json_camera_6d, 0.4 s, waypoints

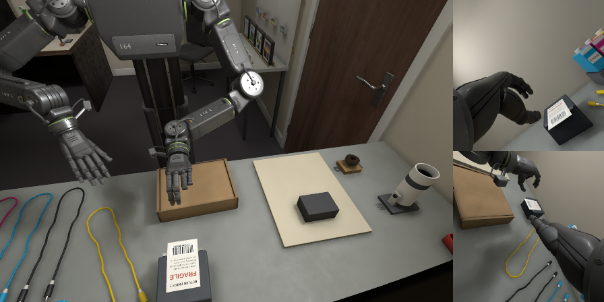R -377 42 647, -3 72 70, 69 52 -50, 25, tips 46 87 63, 23 120 81, 4 128 85, -15 122 82, -34 103 71. L -126 121 570, 12 99 -6, -11 7 99, 35, tips 13 -15 105, 20 -63 105, 5 -63 105, -8 -34 56, -18 -33 50. Base. Camera 650, 0 -73 -68
{"right": {"position": [-0.377, 0.042, 0.647], "rotation": [0.720, -0.469, 0.511, 0.693, 0.516, -0.503], "gripper": 0.025, "thumb": [0.046, 0.087, 0.063], "index": [0.023, 0.120, 0.081], "middle": [0.004, 0.128, 0.085], "ring": [-0.015, 0.122, 0.082], "little": [-0.034, 0.103, 0.071]}, "left": {"position": [-0.126, 0.121, 0.570], "rotation": [-0.986, 0.116, -0.120, -0.113, 0.071, 0.991], "gripper": 0.035, "thumb": [0.013, -0.015, 0.105], "index": [0.020, -0.063, 0.105], "middle": [0.005, -0.063, 0.105], "ring": [-0.008, -0.034, 0.056], "little": [-0.018, -0.033, 0.050]}, "base": [0.000, 0.000, 0.000]}

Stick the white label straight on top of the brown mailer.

{"right": {"position": [-0.377, 0.042, 0.647], "rotation": [0.720, -0.468, 0.512, 0.693, 0.516, -0.504], "gripper": 0.024, "thumb": [0.046, 0.088, 0.063], "index": [0.023, 0.120, 0.082], "middle": [0.004, 0.128, 0.086], "ring": [-0.015, 0.122, 0.082], "little": [-0.034, 0.103, 0.072]}, "left": {"position": [-0.118, 0.193, 0.585], "rotation": [-0.986, 0.108, -0.128, -0.121, 0.073, 0.990], "gripper": 0.035, "thumb": [0.013, -0.016, 0.105], "index": [0.020, -0.062, 0.106], "middle": [0.005, -0.063, 0.105], "ring": [-0.008, -0.034, 0.056], "little": [-0.018, -0.033, 0.050]}, "base": [0.000, 0.000, 0.000]}
